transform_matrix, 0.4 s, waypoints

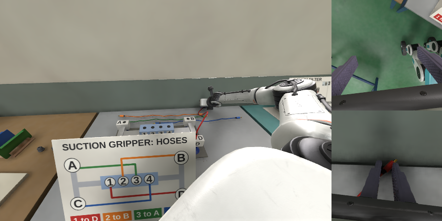R 479 -752 18, 51 -48 -71, -68 -73 0, 22. L 330 388 389, 0 0 -100, 0 -100 0, 128. Base. Head -41 37. Camera 135 -56 524, 60 -52 -60, -66 -75 0
right matrix: 0.517 -0.684 0.515 0.479 -0.483 -0.730 -0.484 -0.752 0.707 0.002 -0.708 0.018; gripper: 0.022
left matrix: 1.000 0.001 0.002 0.330 0.001 -1.000 -0.001 0.388 0.002 0.001 -1.000 0.389; gripper: 0.128
base: 0.000 0.000 0.000
head: -0.717 0.650

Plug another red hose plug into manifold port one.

right matrix: 0.514 -0.683 0.519 0.478 -0.485 -0.730 -0.482 -0.750 0.708 -0.004 -0.706 0.016; gripper: 0.009
left matrix: 1.000 0.002 0.001 0.330 0.002 -1.000 0.000 0.387 0.001 0.000 -1.000 0.389
